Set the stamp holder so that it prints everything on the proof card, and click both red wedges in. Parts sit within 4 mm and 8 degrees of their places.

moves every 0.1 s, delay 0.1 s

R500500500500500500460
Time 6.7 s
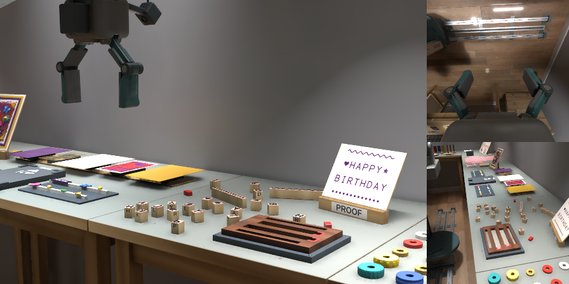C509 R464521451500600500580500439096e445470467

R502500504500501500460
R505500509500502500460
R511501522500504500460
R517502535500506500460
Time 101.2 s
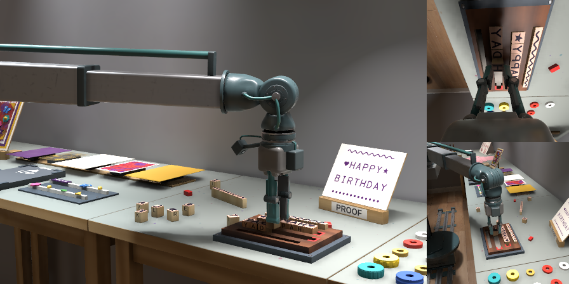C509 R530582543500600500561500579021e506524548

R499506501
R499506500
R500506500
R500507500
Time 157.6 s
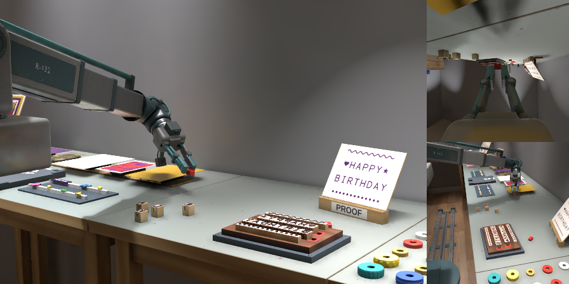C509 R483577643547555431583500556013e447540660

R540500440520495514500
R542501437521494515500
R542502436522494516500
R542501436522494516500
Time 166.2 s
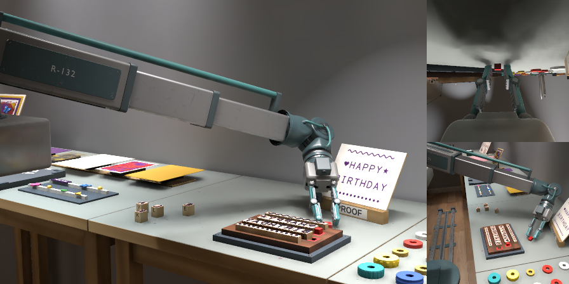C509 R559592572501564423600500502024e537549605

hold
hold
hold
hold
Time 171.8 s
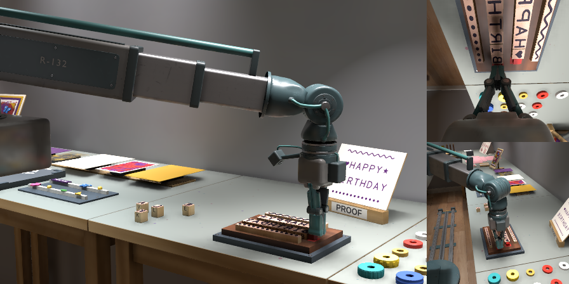C509 R547585530500600500561500580000e523524529

R500512500
R500514500
R500515500
hold
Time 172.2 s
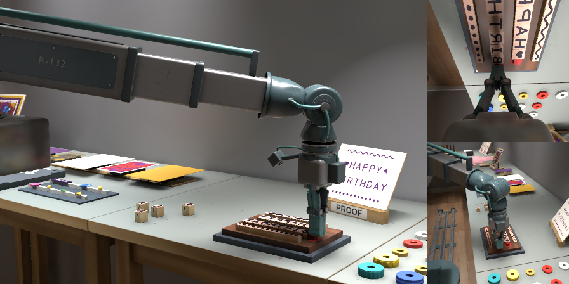C509 R547586530500600500561500579000e523525529

hold
R500504500
R500493500
R498479499
R495464496500500500540
R485456488500500500540
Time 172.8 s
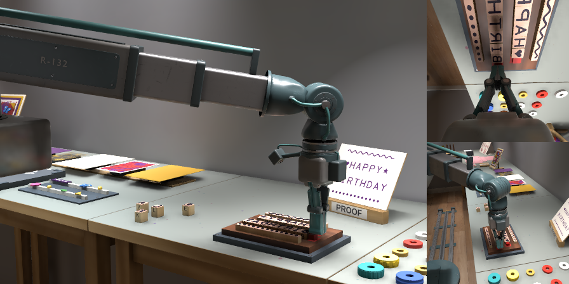C509 R547583530500600500561500580000e523522529

R474456480500500500540
R457460468500500500540
R445464459500500500540
R441471455500500500540
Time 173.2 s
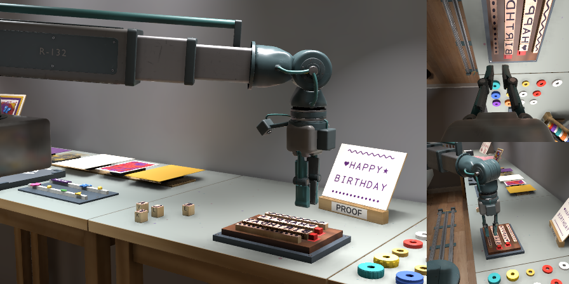C509 R539568524500600500561500580024e514509524

R446477459500500500540
R458485469500500500540
R472491479500500500530
R486496489
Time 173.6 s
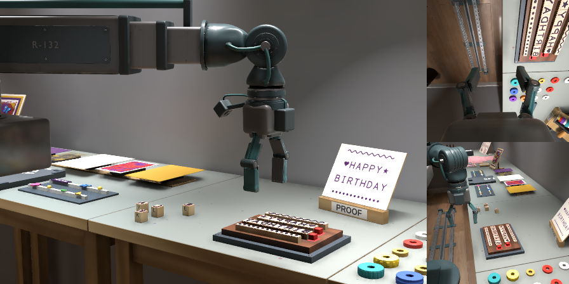C509 R520559509501600501561499579080e495502512

R495499495499500501500
hold
hold
hold
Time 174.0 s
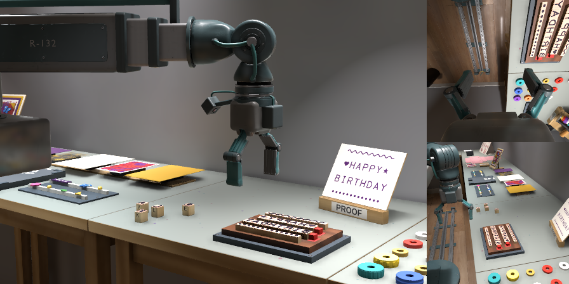C509 R517558506500600500561500580096e492501509

hold
hold
hold
hold
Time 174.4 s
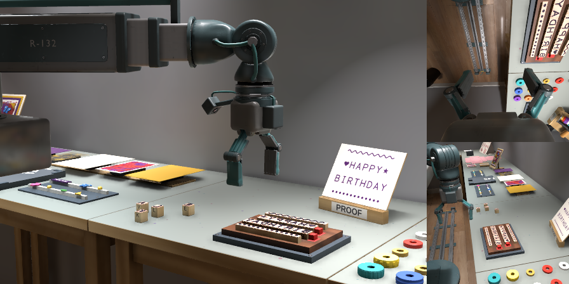C509 R517558506500600500561500579096e492501510

hold
hold
hold
hold
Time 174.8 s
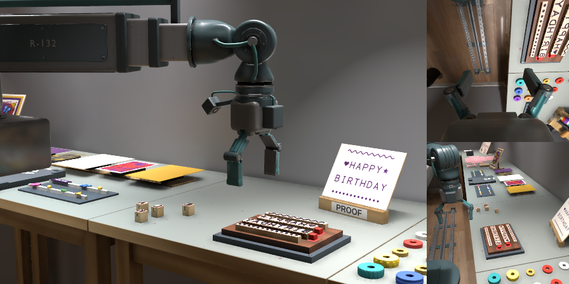C509 R517558506500600500561500579096e492501510

done
